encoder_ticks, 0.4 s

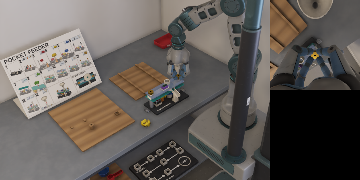R joints 55 -77 6 125 0 49 -163, 436 -27 108, 0 0 -100, -100 -7 0, 19, tips 0 -19 156, 19 0 156, 0 18 156, -19 0 156. Torso joints 564. Base. Camera -590 934 1148, 65 -44 -62, -61 -79 -8
2677,1175,2118,3474,2050,2600,196,19,0,-19,156,19,0,156,0,18,156,-19,0,156,564,0,0,2048

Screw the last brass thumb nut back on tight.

2660,1194,2113,3483,2050,2599,442,4,0,-10,151,3,0,148,0,3,148,-3,0,148,564,0,0,2048
